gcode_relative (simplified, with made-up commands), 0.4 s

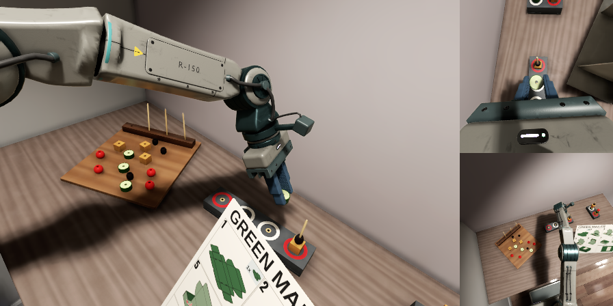R 726 -327 169, 11 -49 -87, -98 -21 0, 28. Base. Camera 363 -480 547, 61 51 -61, 68 -72 8

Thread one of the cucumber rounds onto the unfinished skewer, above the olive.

G91 G1 X0.6 Y-24.6 Z-4.9 A0.0 B0.0 C0.0 S23.9
